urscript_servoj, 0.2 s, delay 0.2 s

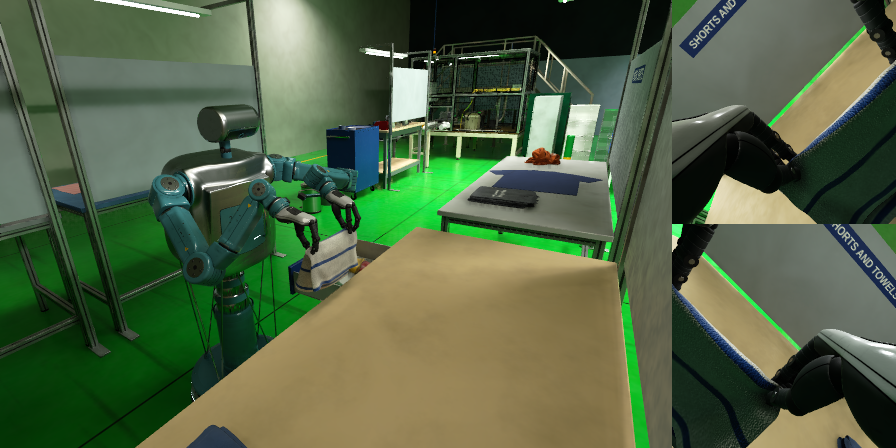R joints 58 13 -36 119 10 -103 37, 559 -90 1014, 31 2 -95, 95 9 31, 2, tips 15 34 125, 21 51 126, 5 51 127. L joints 87 35 -71 120 32 -89 71, 558 98 1013, 31 -2 -95, -95 8 -31, 2, tips 15 -35 124, 22 -52 126, 1 -51 125. Torso joints 251. Base. Camera 1198 -812 1435, -57 75 -34, 80 60 -3
servoj([1.0036, 0.2295, -0.6307, 2.0829, 0.1734, -1.7937, 0.6431]) # right
rq_move(249) # right
set_thumb([0.015, 0.034, 0.125]) # right
set_index([0.021, 0.051, 0.126]) # right
set_middle([0.005, 0.051, 0.127]) # right
servoj([1.5115, 0.6070, -1.2452, 2.0989, 0.5650, -1.5609, 1.2413]) # left
rq_move(250) # left
set_thumb([0.015, -0.035, 0.124]) # left
set_index([0.022, -0.052, 0.126]) # left
set_middle([0.001, -0.051, 0.125]) # left
set_torso([0.251])
set_base([0.000, 0.000, 0.0000])

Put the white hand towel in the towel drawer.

servoj([1.0049, 0.2281, -0.6317, 2.0812, 0.1730, -1.7938, 0.6428]) # right
rq_move(255) # right
set_thumb([0.021, 0.076, 0.104]) # right
set_index([0.018, 0.023, 0.110]) # right
set_middle([0.005, 0.035, 0.117]) # right
servoj([1.5112, 0.6096, -1.2447, 2.0996, 0.5654, -1.5596, 1.2405]) # left
rq_move(255) # left
set_thumb([0.020, -0.075, 0.104]) # left
set_index([0.018, -0.023, 0.110]) # left
set_middle([0.005, -0.039, 0.118]) # left
set_base([-0.008, 0.053, -0.0001])
